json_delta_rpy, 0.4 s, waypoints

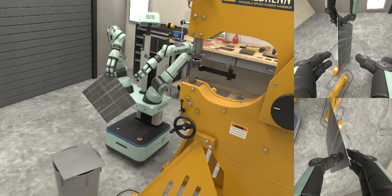R 550 100 989, 47 15 -87, 81 33 49, 0, tips 0 -9 176, 15 9 177, -15 9 177. L 415 243 981, 64 -42 -65, -71 -65 -28, 71, tips 0 48 176, 15 -45 178, -15 -45 178. Camera 1869 1319 1635, -76 -51 -42, -58 81 8

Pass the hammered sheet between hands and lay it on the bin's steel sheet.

{"right": {"position": {"x": 89.8, "y": 2.9, "z": -33.8}, "rotation": {"roll": 1.8, "pitch": -8.8, "yaw": -12.6}, "thumb": {"thumb_x": 0.0, "thumb_y": 24.1, "thumb_z": -14.0}, "index": {"index_x": 0.0, "index_y": -18.0, "index_z": -9.0}, "middle": {"middle_x": 0.0, "middle_y": -17.4, "middle_z": -8.9}}, "left": {"position": {"x": -22.0, "y": 72.7, "z": 13.1}, "rotation": {"roll": 0.1, "pitch": 0.2, "yaw": 0.0}, "grip": 0.63, "thumb": {"thumb_x": 0.0, "thumb_y": 11.9, "thumb_z": 0.0}, "index": {"index_x": 0.0, "index_y": -12.7, "index_z": 0.0}, "middle": {"middle_x": 0.0, "middle_y": -13.0, "middle_z": 0.0}}}
